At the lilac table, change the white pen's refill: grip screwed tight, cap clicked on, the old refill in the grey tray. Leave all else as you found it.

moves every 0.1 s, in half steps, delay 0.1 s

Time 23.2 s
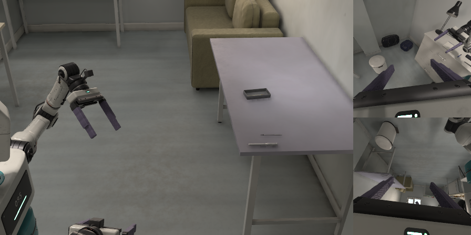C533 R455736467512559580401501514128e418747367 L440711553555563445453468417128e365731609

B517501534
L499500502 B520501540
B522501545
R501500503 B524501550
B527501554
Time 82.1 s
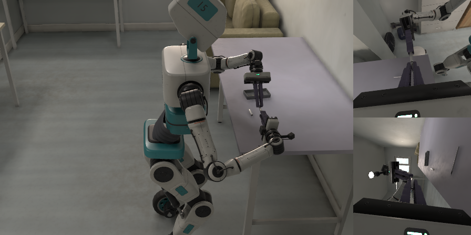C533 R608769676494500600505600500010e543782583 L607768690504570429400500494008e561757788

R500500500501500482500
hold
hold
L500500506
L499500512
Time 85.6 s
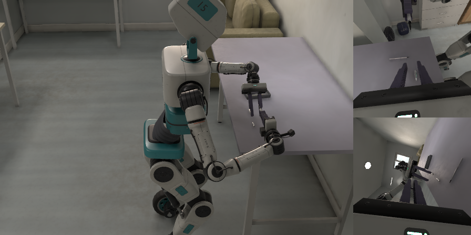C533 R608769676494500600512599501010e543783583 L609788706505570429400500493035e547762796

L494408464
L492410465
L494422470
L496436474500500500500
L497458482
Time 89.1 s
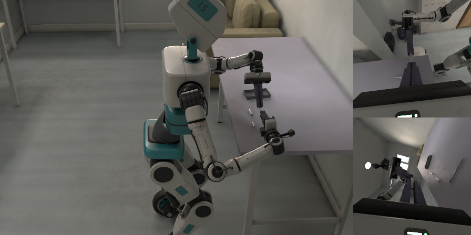C533 R608769676494500600512599501010e543783583 L607767691504571429400500494003e561757788

L495500568
L495502580
L496504584500498500500
L498506582500494500500
L501510576500484502500
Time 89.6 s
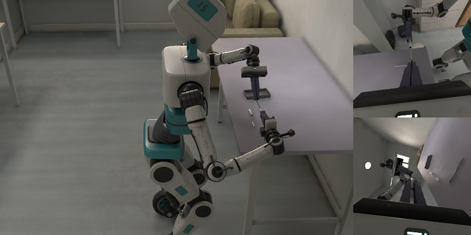C533 R608769676494500600512599501010e543783583 L606768712506570429400500492003e549755800

L506516567502476502500
L512520561502468500500
L514524557500464500500
L512524557500464500500
L512524557500464500500
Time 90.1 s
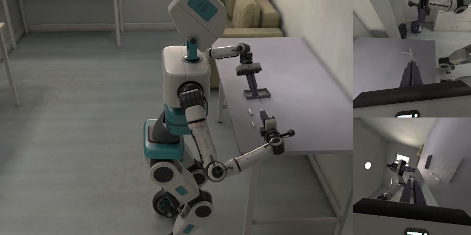C533 R608769676494500600512599501010e543783583 L609774729526571434407500463003e531750811

L512524557500464500500
L514524557500464500500
L512524557500464500500
L512524559502464500500
L512522559502464500500
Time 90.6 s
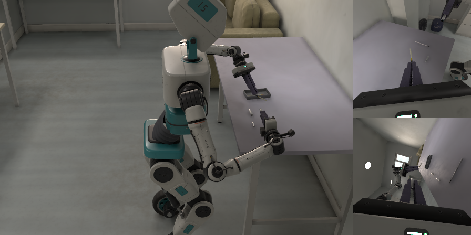C533 R608769676494500600512599501010e543783583 L612780745547571447425500434003e516737818

L512522559500464500500
L510524561500462500500
L510524561500462500500
L510524561500464500500
L510524561500464500500
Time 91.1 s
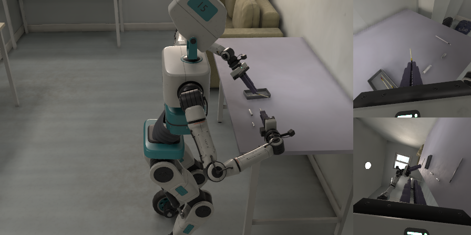C533 R608769676494500600512599501010e543783583 L615787761562571466452500412003e511718820

L508524561500462500500
L508522561500462500500
L510522563500462500500
L510524565502462500500
L508522563502464500500
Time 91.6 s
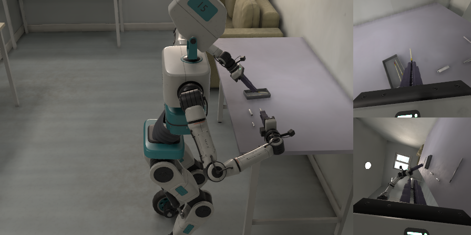C533 R608769676494500600512599500010e543783583 L618793778570571489485500401003e510717820

L506522561500464500500
L504522556500466500500
L504520552500468500500
L503514538500476500500
L502510524500486500500
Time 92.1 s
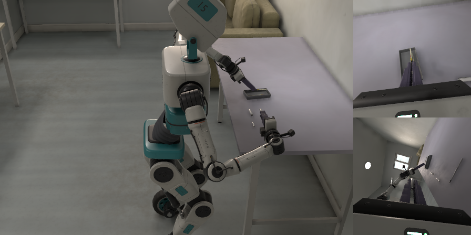C533 R608769676494500600512599500010e543783583 L619799792570571509514499401003e511723820

L501504512502492500500
hold
L500500500500500500500
hold
hold
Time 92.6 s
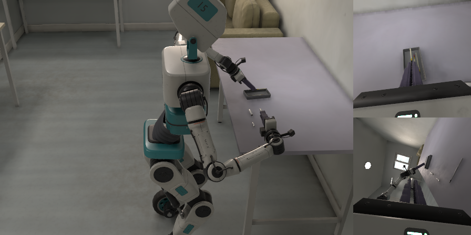C533 R608769676494500600512599500010e543783583 L619799794570571512517500402003e511725820

L500504498
L504510496500502500500
L506518496
L506522498500502500500
L502524498
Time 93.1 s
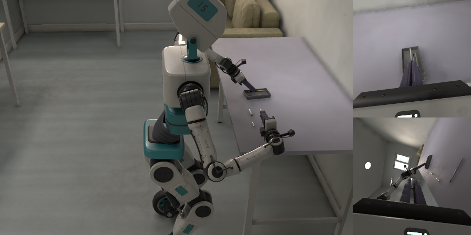C533 R608769676494500600512599500010e543783583 L620803793570571511516500401003e511729819

L502522498500502500500
L500516500
L500510500500500500510
L500506500
hold
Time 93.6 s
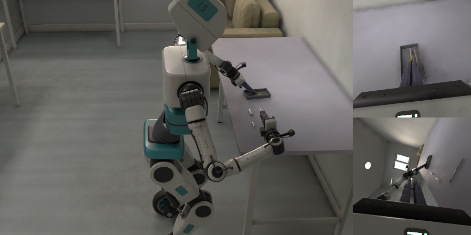C533 R608769676494500600512599500010e543783583 L620807793570571511515500401003e511732819

hold
hold
hold
hold
hold
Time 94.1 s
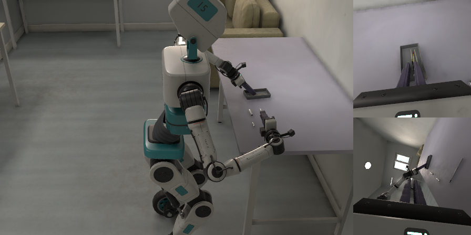C533 R608769676494500600512599501010e543783583 L620806793570571511515500401013e511732819

L500492500
L500482500
L500468498
L501458492500500500532
L500458476
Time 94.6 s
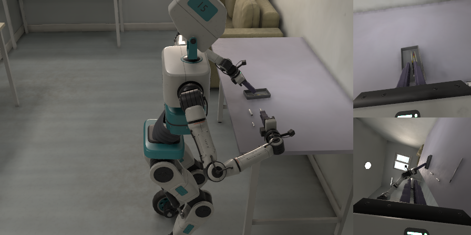C533 R608769676494500600512599501010e543783583 L620800792570571511515500401013e511728819

L501466456500502500500
L503478432500504500500
L508490414500504498500
L514496405500504498500
L519498399500504500500
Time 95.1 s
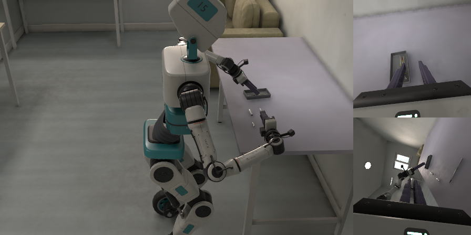C533 R608769676494500600512599500010e543783583 L622795773570570509513500401045e517745815

L519498397500504500500
L517500399500504500500
L513500401500504500500
L507500398500504500500e570544443
L499498400498504500500e582494467
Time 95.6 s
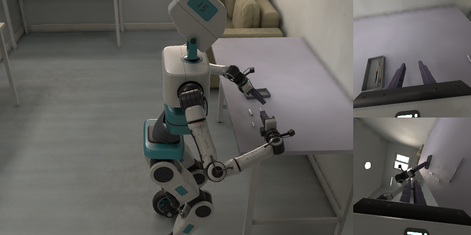C533 R608769676494500600512599500010e543783583 L625795745570571507509500400045e535767799

L492498405498504500500e593458484
L484500405500504500500e598450477
L479500402500504500500e595458458
L475500400500504502500e588474442
L475502400500504502500e577490429
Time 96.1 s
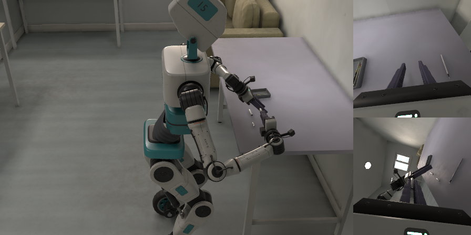C533 R608769676494500600512599501010e543783583 L621794718571570505506500400045e561757789

L479500398498506502500e570490421
L485500399498506502500e568476416
L492500409500504502500e564466418
L495498422500504500500e551462425
L496500444e534470448
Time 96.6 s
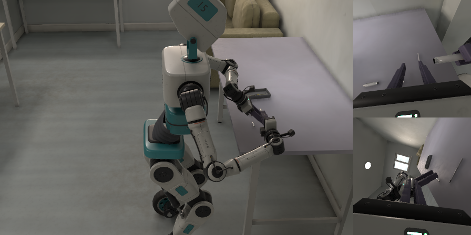C533 R608769676494500600512599500010e543783583 L617794693571570502502500400045e578750766

L498500468e520476471
L501500486
L500500496
hold
hold
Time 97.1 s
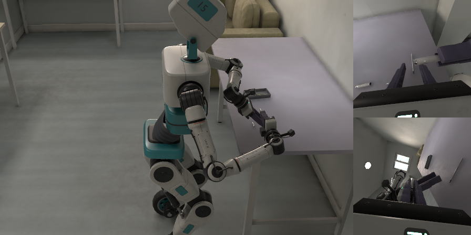C533 R608769676494500600512599501010e543783583 L617794688571570501502500400045e581747762

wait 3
L502506500500500500479
L504516500e504490502
L510530501500502500500e506482502
L514540501e506482500
L514546503e506484498
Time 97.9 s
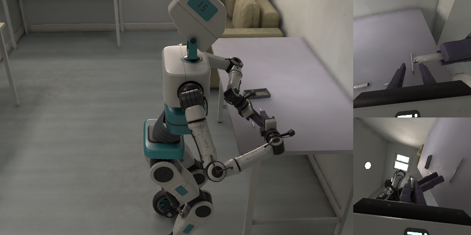C533 R608769676494500600512599500010e543783583 L619799689571570501501500400027e582745762

L510544501500500502500e508482495
L506534500e507488492
L502524500e502496494
L502516500e500500498
L500510500e500500500
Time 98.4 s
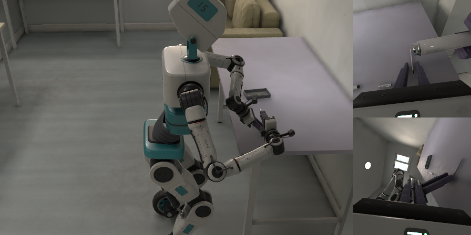C533 R608769676494500600512599500010e543783583 L621808689571571501501500400024e583743761

hold
hold
L500502500500502502475
hold
L500502500500500500500
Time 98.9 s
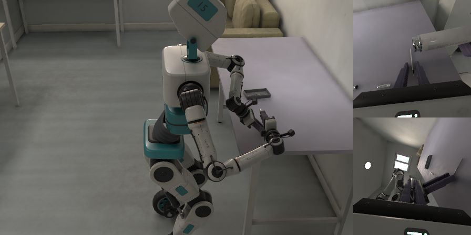C533 R608769676494500600512599500010e543783583 L621809689570571500500500400025e583742761

hold
hold
hold
hold
hold
L500494500
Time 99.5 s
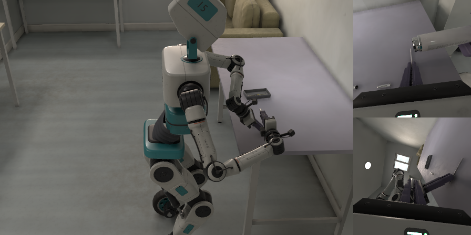C533 R608769676494500600512599501010e543783583 L621809689571571500500500400004e583742761

L500484500
L500468502500502500500
L498458504500506500500
L497456508500514500500
L495460512500520500500
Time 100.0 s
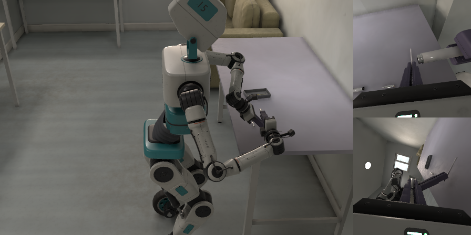C533 R608769676494500600512599501010e543783583 L621800690570571496495500400004e583737765

L493468516500528500500
L493474518500534500500
L491474519500536500500e469456574
L491472519500536500500
L489474519500536500500
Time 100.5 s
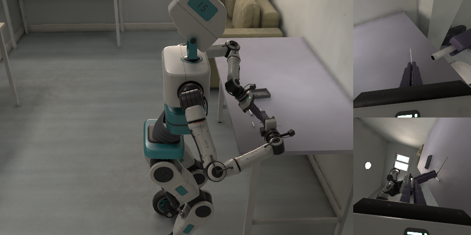C533 R608769676494500600512599501010e543783583 L618792695566571475465500406004e576727784

L489476519500536502500
L489476519500534502500
Re498500500 L489476519500534500500e448458555
L487474519500536500500
L487474521500538500500
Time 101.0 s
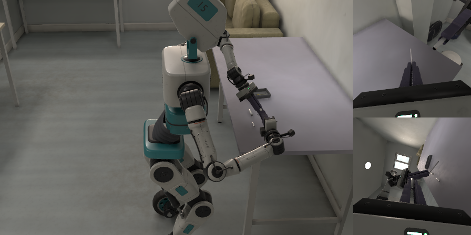C533 R608769676494500600512599501010e543783583 L615785700554571455436500423004e562716801

L487476521500536502500
L487476521500536502500
L489476519500534500500
L489476519500532500500e469474514
L489476521502532500500e471506518
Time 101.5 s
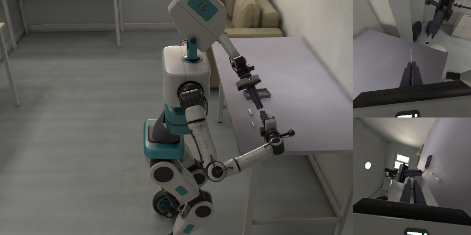C533 R608769676494500600512599501010e543783583 L612779706537571440415500447004e551705807

L485476521500536500500e470528522
L483476521500538500500
L483474521500536500500
L483474519500536500500
L485476519500534500500
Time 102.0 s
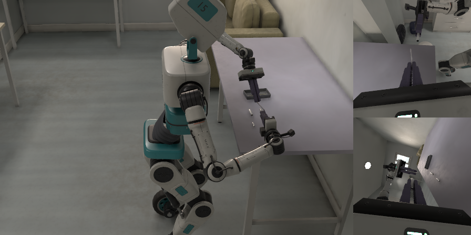C533 R608769676494500600512599501010e543783583 L608771712516571431403500478004e545711811

L487478509500528500500
L490482497500520500500
L495488492500512500500
L501494490
L501498492
